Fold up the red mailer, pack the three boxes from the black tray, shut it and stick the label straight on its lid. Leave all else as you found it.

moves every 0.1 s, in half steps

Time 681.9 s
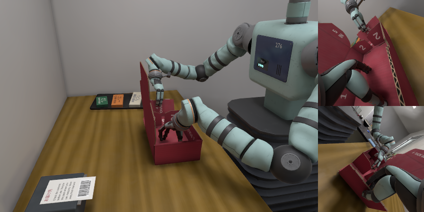C524 R499600488492599486520488403010t513524605i518548605m504544605e555581549 L512617431498600501566502425079t513507604i518415605m503414605e579587363

R512440428536504505500i500496500e437458478
R516444412536502505500i500496500e425450462
R519456400534502507500i500496500e422450444
R519474396530504507500t500508499i499497499m500498499e430458426
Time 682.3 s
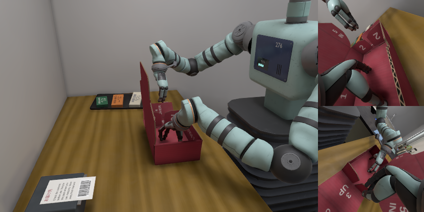C524 R503589470487598513518516403006t513524604i518544605m504542605e539571540 L512617431498600501566502425079t513507604i518415605m503414605e579586363

R517490404524504505500t500503500i500498500m500499500e444470420 Lm500499502
R510496442514502502500t500505500i500499500
Rt500504501
hold
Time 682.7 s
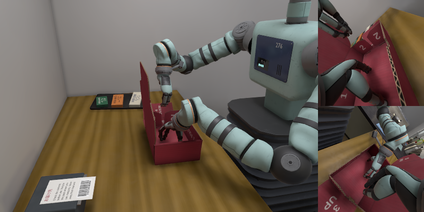C524 R505588457485595526515528405000t513530604i518542605m504541605e532566529 L512617431498600502566503425079t513506604i518415605m504414605e579586363

Rt500505500
Rt500506499 Lt501496501
Rt501512495i499493497m500497498
R498500500t502520491i498486494m500494497 Lm499500501
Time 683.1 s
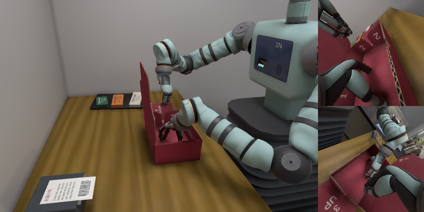C524 R505588458485596525516528405000t513534604i518542605m504541605e532567529 L512617431498600502566503425079t513507604i518415605m504414606e579587363

Rt501513495i499490496m500496498
Rt501503499i499496499m500499500
Rt501500499i499499499m500501500
Rt501501499
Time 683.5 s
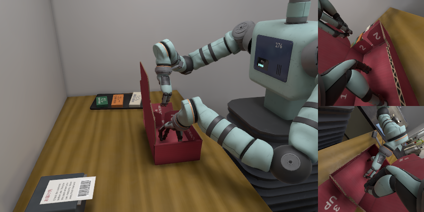C524 R505588458485596525516528405000t512535604i518542605m503540605e532567529 L512617431498600502566503425080t513507604i518415605m503415605e579587363

Ri500498499
R496500516494500498500t501502499i500501500m500501500
R491500544484498496500t500496500i501509502m500507501
R486500566476498495500t500489501i502516502m500510501
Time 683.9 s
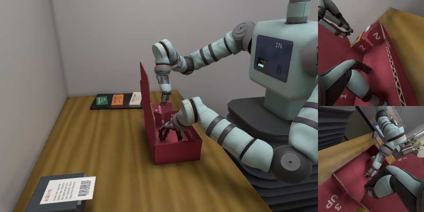C524 R504588462486597520517522404000t512532604i518541605m503542605e534568534 L512617431498600502566503425080t513507604i518415605m503414605e579586363

R484500574472498495500t500487500i501517501m500514500e550530557
R484502572472496495500i500515500m500512500e551530549
R486506570474496495500t501495500i499507499e547524545
R486510570476498493500e545522539 Lm500499501
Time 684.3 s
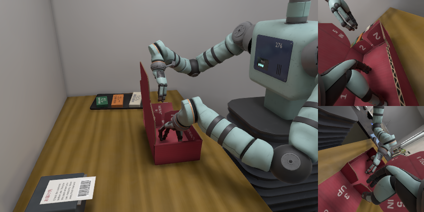C524 R501589477490599498520500402024t512521604i518558606m503557605e545575545 L512617431498600502566503425080t513507604i518415605m503415605e579587363

R484514570476498493500
R484516568474498495500t500501500
R486516566474498495500t500501500
R486520564474496495500
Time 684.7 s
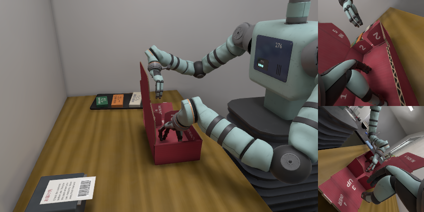C524 R498592491494597478521480404025t512521604i518558606m503558605e554578552 L512617431498600501566503425080t513507604i518415605m503415605e579587363

R486526560474496495500
R491540546478498495500
R495560526480498495500e517528480
R498564504486498496500
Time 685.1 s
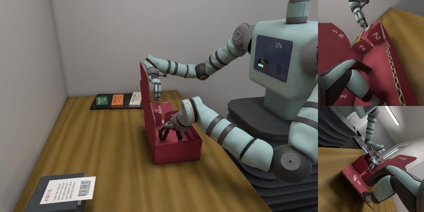C524 R497602501498592460522462410024t512521604i518558606m503558605e559582551 L512617431498600501566503425080t513507604i518415605m503415605e579586363

R500548486
R502528484
R502512490
hold
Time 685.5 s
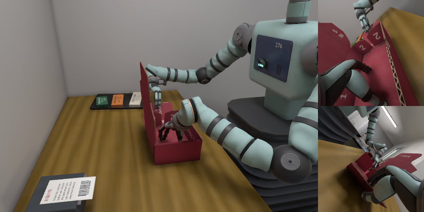C524 R497609499499591458522459411024t512521604i518558606m503558605e560585548 L512617431498600501566502425080t513507604i518415605m503415605e579586363

hold
hold
R500496496t500504500i500493499m500495500
R502494490504502500500
R502494486508502502500t500504500i500494500m500495500
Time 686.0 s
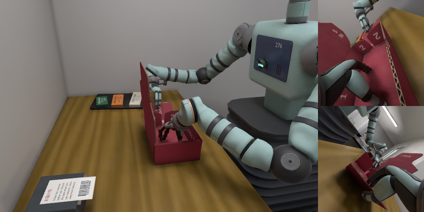C524 R497609498499592460521461410018t513523604i518553605m503555605e560586548 L512617431498600501566502425080t513507604i518415605m503415605e579586363

R502492484510500502500t500504500i500495500m500495500
R502490482512500502500i500496500m500495500
R503490480512502502500t500504500i500494500m500495500
R503490478514502502500t500500501i500495500m500495500
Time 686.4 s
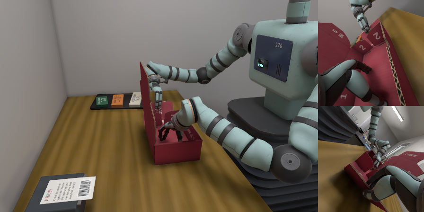C524 R498607494496595468521469407009t513527604i518548605m503549605e560585548 L512617431498600501566502425080t513507604i518415605m503415605e579586363

R503490478516502502500t500499500i500495500m500495500
R505490478516502502500i500495500m500495500
R505490478516502502500t500506498i500498499m500499499
R503494480514500502500t502518495i499491496m500497498
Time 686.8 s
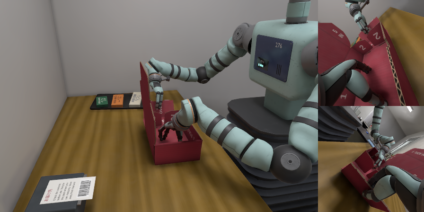C524 R499606490494598480521481404006t512525605i518543606m503544605e558584548 L512617431498600501566502425080t513507604i518415605m503415605e579586363

R502496482512500502500t503530488i498485492m501494496
R502496488t505534481i498480487m501490494
Rt505531482i498479487
R500498498500500500500t505531482i498478486m500491495
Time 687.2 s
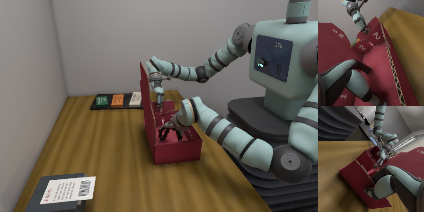C524 R499605488493599485521487403000t513533603i517542604m506542604e557584547 L512617431498600501566502425080t513507604i518415605m504415605e579586363

Rm498491495
R500496498
R500484492506500500500
R502470484512502502500e482488497 Lm500499502
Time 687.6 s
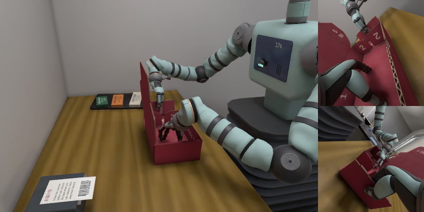C524 R499604487493599487521489403000t513533603i517542604m506542604e556583547 L512617431498600501566502425080t513507604i518415605m503415605e579586363

R505454466520502505500
R509444446526502505500
R514444424530504505500
R517452406532504507500e425454446
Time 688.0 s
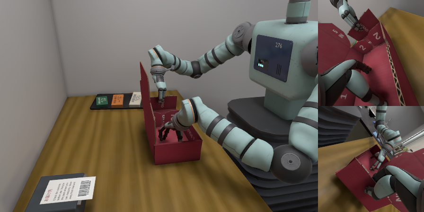C524 R501593477489599506518508402000t512533603i517542604m506543604e545575544 L512617431498600502566503425080t513507604i518415605m503415605e579587363

R519470396530502507500m499489493e428460426
R519486402526502505500e440466420
R510496440514502502500
R501500480t507530483m502490494 Lt501496500
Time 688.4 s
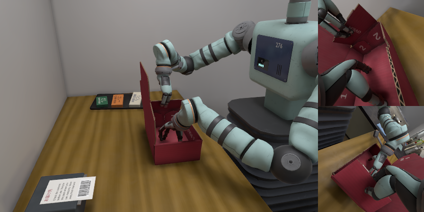C524 R505589459485595526516528405000t512533603i517542604m501543604e533567530 L512617431498600502566503425079t513506604i518415605m504414606e579586363

R498500500498500498500 Lt501496500
hold
Lm500500501
Rt505523489i499483491m503491495
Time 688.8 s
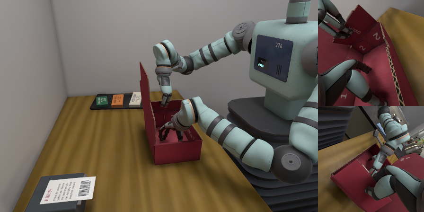C524 R505589459485595526516528405000t512533603i517542604m501543604e532567530 L512617431498600502566503425080t513506603i518415605m503414605e579586363

Rt501508497i500494497m501497498
Rt500499500i500501500m499500500
Rt500499500i500501500m498501500 Lm500501501
R498500500t500499500i500502500m499502500
